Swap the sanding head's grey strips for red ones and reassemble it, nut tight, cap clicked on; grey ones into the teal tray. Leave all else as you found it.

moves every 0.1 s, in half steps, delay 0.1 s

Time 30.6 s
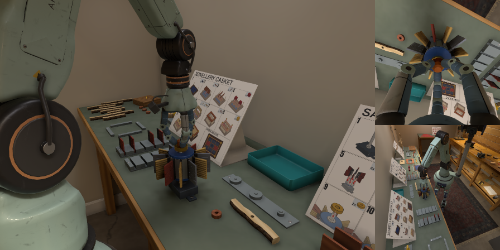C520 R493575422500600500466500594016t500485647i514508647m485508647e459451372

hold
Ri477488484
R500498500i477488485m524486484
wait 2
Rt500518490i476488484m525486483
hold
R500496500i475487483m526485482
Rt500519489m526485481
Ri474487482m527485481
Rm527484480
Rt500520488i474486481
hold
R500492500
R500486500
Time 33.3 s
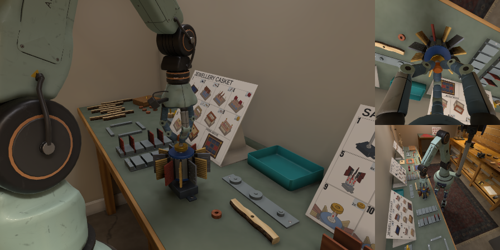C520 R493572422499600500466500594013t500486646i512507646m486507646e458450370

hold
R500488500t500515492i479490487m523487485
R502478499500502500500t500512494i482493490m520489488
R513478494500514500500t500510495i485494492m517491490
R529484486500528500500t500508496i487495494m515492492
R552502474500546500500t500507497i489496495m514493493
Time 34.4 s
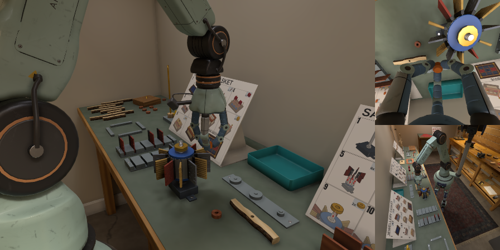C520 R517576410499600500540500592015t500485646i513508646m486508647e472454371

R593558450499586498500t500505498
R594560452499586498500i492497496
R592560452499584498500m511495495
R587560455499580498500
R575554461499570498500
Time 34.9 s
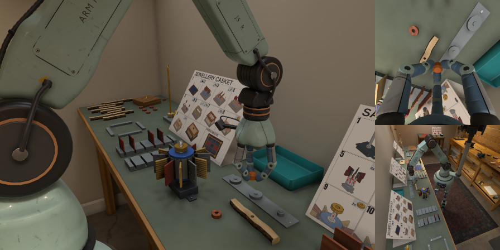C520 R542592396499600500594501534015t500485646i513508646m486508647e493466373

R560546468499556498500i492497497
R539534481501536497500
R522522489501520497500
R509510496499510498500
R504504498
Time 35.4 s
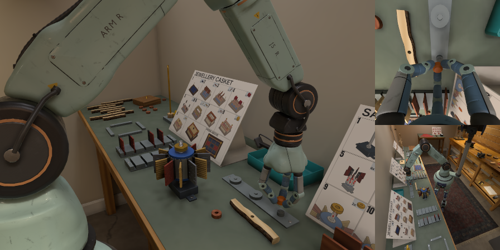C520 R554602390499600500600501495015t500485646i514508647m486508647e502473372

hold
hold
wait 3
R500508504
R498516510
R500522509
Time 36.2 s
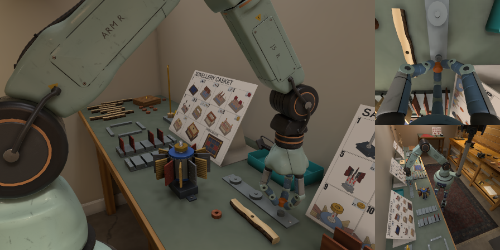C520 R555603391499600500600501495015t500485646i514508647m486508647e503475373

R499522503
R500520500
R500516500
hold
hold
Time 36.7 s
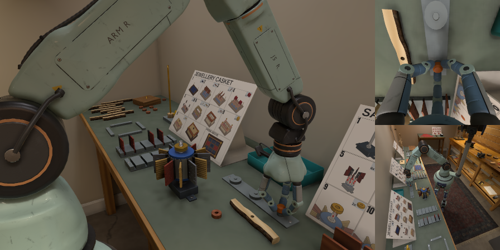C520 R555609391499600500600501495015t500485646i514508647m486508647e505477374

hold
Rt500503498i493498497m508496496
Rt500501500i498499499m503499499
Rt500499500i501501500m499501500
Rt500497500i503502500m497502500
Rt500495500i504503500m496502500
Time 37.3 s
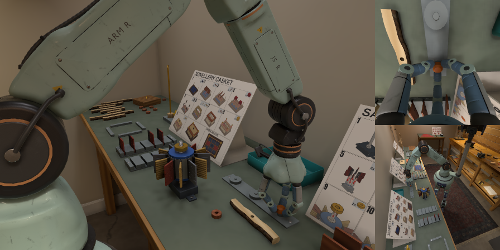C520 R555609391499600500600501495019t500484646i515509647m484509647e505477374

Rt500491500i507504500m493504500
Rt500493500m495503500
hold
Ri501501500
hold
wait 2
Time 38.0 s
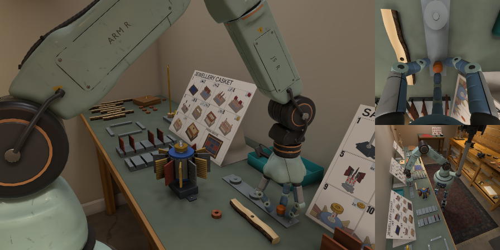C520 R555609391499600500600501495034t500475646i522513647m478513647e505477374

R500482500
R496458502500504500500t500494501i505503500m495503500
R480436510500518500500t500491501i508504500m492504500
R461422519500534500500t500492500
R436418534500556500500
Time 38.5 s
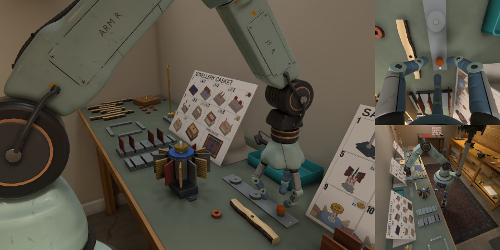C520 R550596394500600500598500482049t500467647i528516647m472516647e497469372

R416420543500576500500
R401428548501588502500
R398436550501594502500
R393442555499598503500
R391448556499598503500
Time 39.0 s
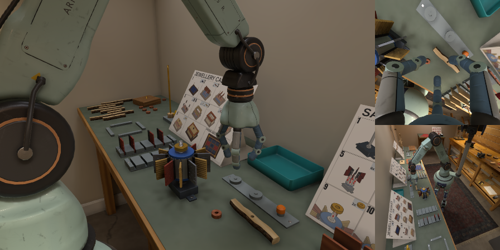C520 R524577407501600500553499415052t500466646i530517647m470517647e473454370

R390454556501600502500
R391462556501600502500
R401478548502588504500
R420492541502574504500
R449506527501550502500
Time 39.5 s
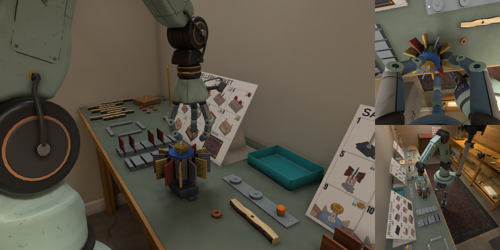C520 R497568420501600500471500404052t500466646i530517647m470517647e458449367

R471514514501526502500
R487512506501510502500
R497506504501504502500
hold
hold
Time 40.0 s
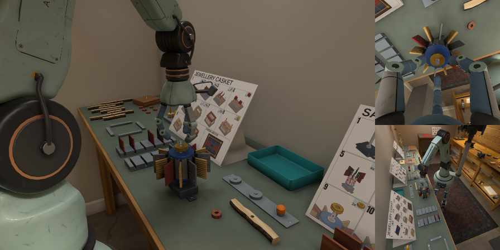C520 R493571422500600500460500409052t500466646i530517647m470517647e458450369

hold
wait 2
R500512500
R500522500
R500530500
R500532500
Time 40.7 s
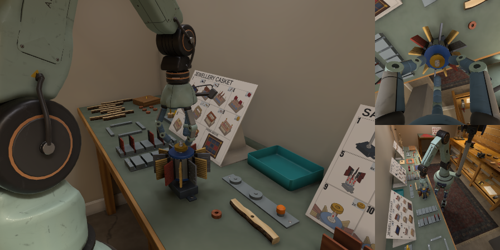C520 R493574422500600500460500408052t500466646i530517647m470517647e459451371

R500528500
R499522498
R499512498
hold
hold
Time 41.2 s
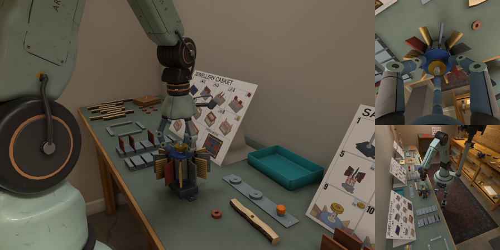C520 R493580422500600500460500408052t500466646i530517647m470517647e461453374

Rt500505500i495497500m505497500
hold
Rt500505500i495497500m505497500
Rt500505500i495497500m505497500
Rt500505500i495497500m505497500
Rt500505500i495497500m505497500
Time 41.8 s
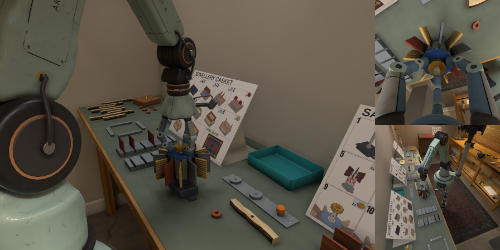C520 R493579422500600500460500408038t500473646i523513647m477513647e461453374

Rt500499500i495497500m505497500
Rt500501500i497499499m502499499
Rt500512495i485491492m515492492
Rt500523490i473485483m527485483
Rt500529484i465481474m534481474
Rt500528485i466481476m534481476
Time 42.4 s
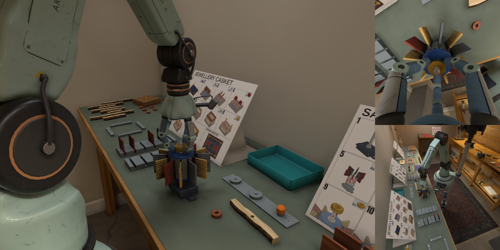C520 R493580422500600500460500408030t500476646i520511646m480511646e461453374

hold
hold
R498498501499484498500i467482476
R498498501499464498500
R498498501500448500500
R498498501500440500500
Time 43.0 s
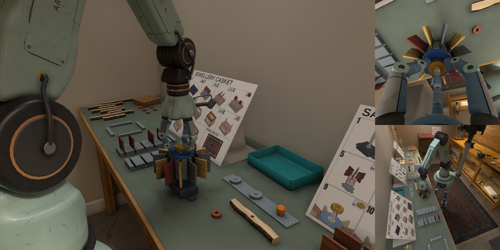C520 R493580422501600500477500403029t500477646i520510646m481511646e461453374

R498498501500430500500
R498500501500422500500
R497500499500416500500t500526486i466482476m533480476
R497498499500408500500
R499498498500400500500
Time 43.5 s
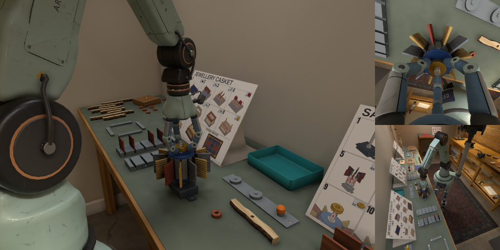C520 R493580422500600500546500411029t500477646i520511646m481511646e461453374

R497498499500392500500
R497498499500388500500
R499498498500388500500
R499498498499388498500
R499498498499390498500
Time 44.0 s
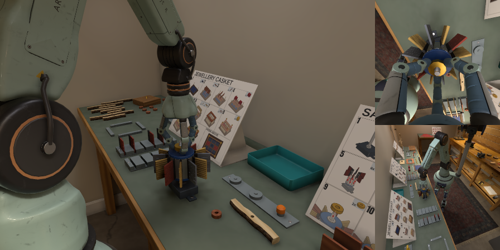C520 R493580423500600500600500493029t500477646i519511646m480511646e461453374

R499498498500388500500
R499498498500388500500
R499498498500390500500
R499498498498388501500
R501498497500390500500
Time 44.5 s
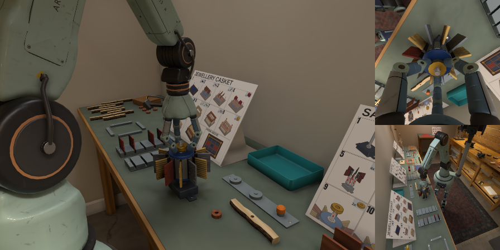C520 R493579423500600500555500584029t500477646i519511646m480511646e461453374

R501498497500388500500
R501498497500388500500
R502498499500388500500
R502498499499390498500
R500498500499390498500
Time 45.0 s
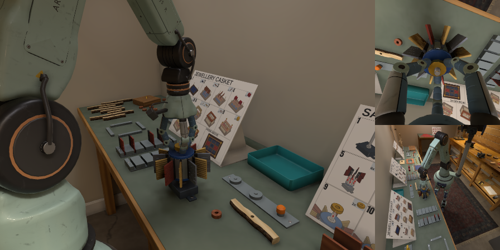C520 R493579422500600500454500589029t500477645i519511646m480511646e461453374

R500498500500390500500
R502498499500388500500
R500498500500390500500
R500496500500390500500
R500496500500388500500
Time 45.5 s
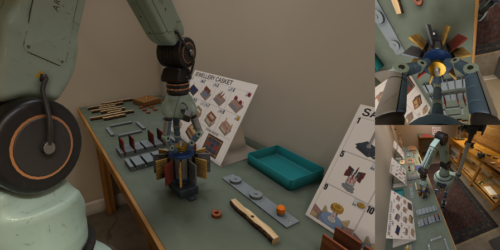C520 R493579422500600500400500505029t500477646i519511646m480511646e461453374

R500498500499392498500t500520490i474486484m527484483
R500498500499412498500t500507497i490495496m510494496
R498498501500436500500t500499500i501500500m499500500
R500498500500464500500t500497500i503501500m498502500
Rt500496500i504502500m496503500
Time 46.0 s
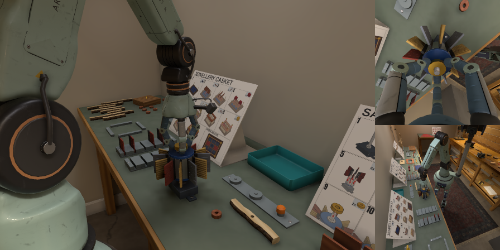C520 R493579422500600500427500432033t500475646i521512647m479511647e461453374

Rt500493500i507504500m494504500
hold
R500500500t500498501i503502500m497502500
Ri501501500
R500500500500504500500
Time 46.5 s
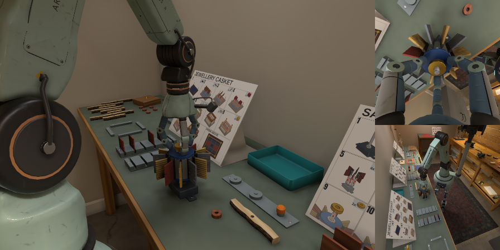C520 R493579422500600500428500430047t500468647i527515647m473515647e460453374

R498500501501524502500
R498500501501550502500
R500500500500580500500
R500500500500604500500
R500498500500614500500
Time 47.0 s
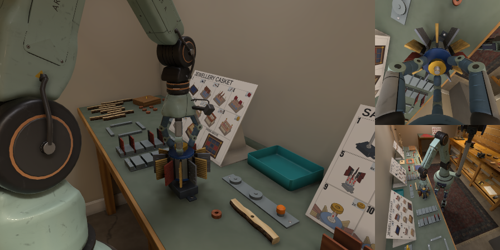C520 R493579422500600500405500470047t500469647i527516647m473516647e460453374

R500500500500618500500
R500500500500616500500
R500500500501616502500
R500500500501616502500
R500500500498616501500
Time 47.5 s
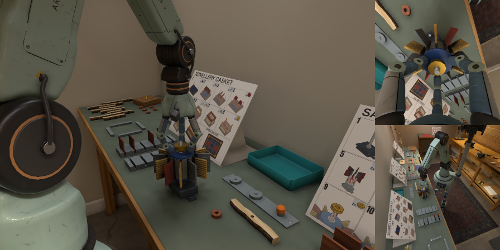C520 R493579422500600501430500571047t500469647i527516647m473516647e460452373

R500500500498616501500
R500500500500614500500
R500500500500616500500
R500500500500616500500
R500500500500614500500
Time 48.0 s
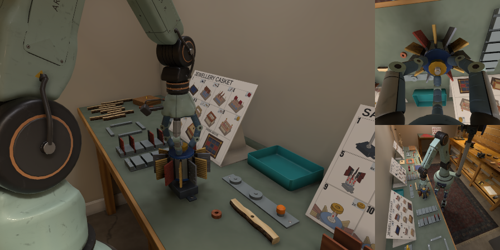C520 R493579422500600500532500595047t500469647i527516647m473516647e460453374

R500500500501616502500
R500500500501616502500
R502500499500616500500
R500500500500616500500
R500500500500618500500
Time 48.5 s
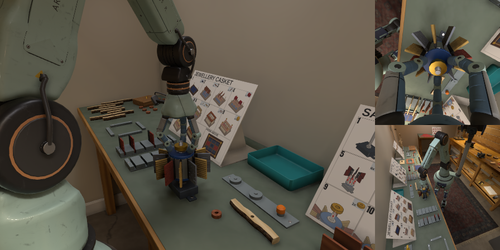C520 R493579422500600500599500515047t500469647i527516647m473516647e461453374

R500500500500616500500
R500500500500616500500
R500500500500616500500
R500500500500612500500t500506500i495497500m505498500
R500500500500590500500
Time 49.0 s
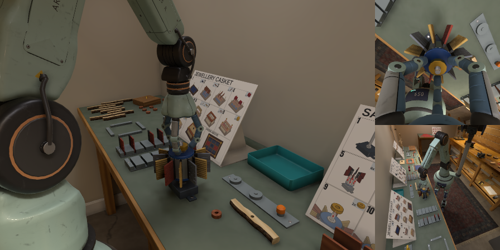C520 R493579422500600500558500419046t500469647i527516647m473516647e461453374

R500500500500566500500t500506500m505497500
R500500500500536500500t500506500i495497500m504497500
Rt500501500i495497500m504497500
Ri495497500m505497500
R500500500500496500500t500506498i494497498m505497498
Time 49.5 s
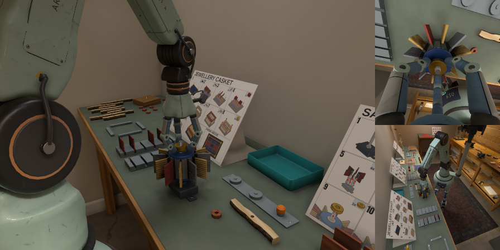C520 R493579422500600500520500402033t500475648i521512647m479512647e460453374

R500500500500476500500t500516494i485491492m515492492
R500500500500448500500t500523489i476486485m524487485
R500500500500418500500t500524488i473484482m527486483
R500500500500396500500i474483483
R500498500500388500500t500522489m526487484
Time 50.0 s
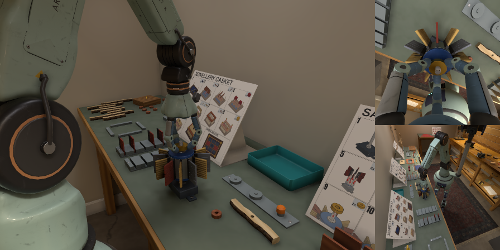C520 R493579422500600500563500422029t500478646i519513647m480510646e461453374

R500498500500384500500
R500498500500384500500i475482483
R500498500500384500500
R500498500500384500500
R500498500502384499500m527488484
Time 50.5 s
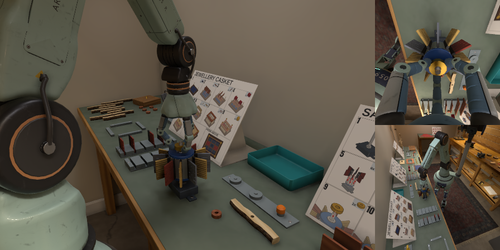C520 R493579422500600500600500510029t500478646i519513647m480510646e461453374

R500498500502384499500
R500498500500384500500
R498498501499382498500
R498498501499382498500
R498498501500384500500
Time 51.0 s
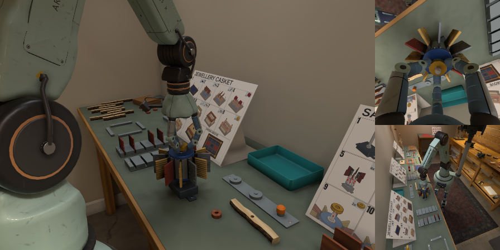C520 R493579422500600500526500596029t500478646i519512647m480511646e460453374

R498498501500384500500i475481483m527488484
R498498501500384500500
R497498499500384500500
R497498499500384500500
R497498499500384500500
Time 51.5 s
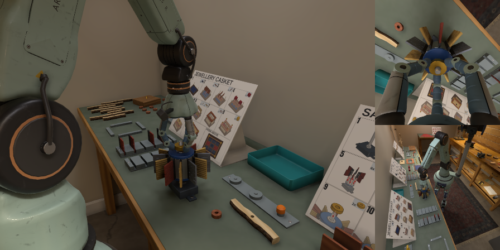C520 R493579423500600500426500567029t500478646i520512647m480511646e461453374

R497498499500384500500i476481483m528489484
R497500499500384500500
R497500499502386499500
R498498496502388499500t500517492i480485488m521491489
R498498496500406500500t500506498i492495497m507497497
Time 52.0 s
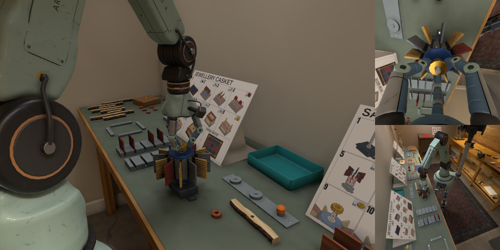C520 R493579423500600500406500466029t500478646i521511647m481511646e460453374

R498500496500434500500t500499500i500501500m499500500
R501500497500466500500t500497500i502502500m497501500
R499500498500488500500t500496500i504502500m496503500
Rt500492500i507503500m494505500
R500500500i505503500
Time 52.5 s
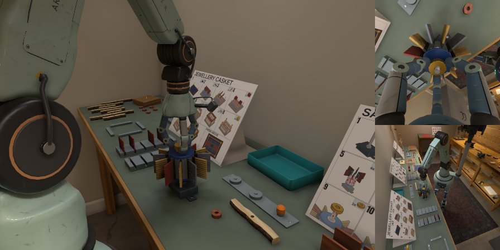C520 R493579422500600500428500430038t500473647i523514647m476513646e460452373

Rt500497500i503502500m497502500
hold
R500500500500504500500
R500500500500524500500
R500500500500550500500
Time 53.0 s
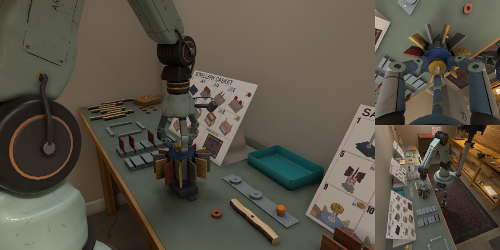C520 R493579422500600500428500431047t500468647i527516647m473516647e460452373

R500500500500580500500
R500500500498604501500
R500500500498614501500
R500500500500616500500
R500500500500614500500
